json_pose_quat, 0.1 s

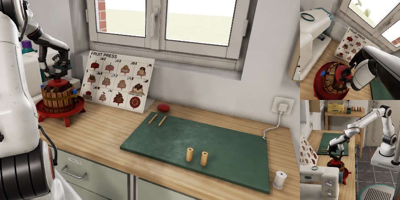R 398 578 240, 0 0 -100, 99 16 0, 37, tips 20 26 176, 21 107 178, 9 62 104, -14 57 92, -30 56 83. Base. Camera -15 -449 582, 65 63 -42, 71 -71 3
{"arm": {"position": [0.398, 0.578, 0.240], "rotation": [0.001, 0.647, 0.762, 0.000], "gripper": 0.037, "thumb": [0.020, 0.026, 0.176], "index": [0.021, 0.107, 0.178], "middle": [0.009, 0.062, 0.104], "ring": [-0.014, 0.057, 0.092], "little": [-0.030, 0.056, 0.083]}, "base": [0.000, 0.000, 0.000]}

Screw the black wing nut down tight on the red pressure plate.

{"arm": {"position": [0.397, 0.579, 0.252], "rotation": [0.000, 0.614, 0.789, 0.002], "gripper": 0.038, "thumb": [0.022, 0.026, 0.177], "middle": [0.009, 0.062, 0.105], "ring": [-0.014, 0.057, 0.093], "little": [-0.030, 0.056, 0.084]}}
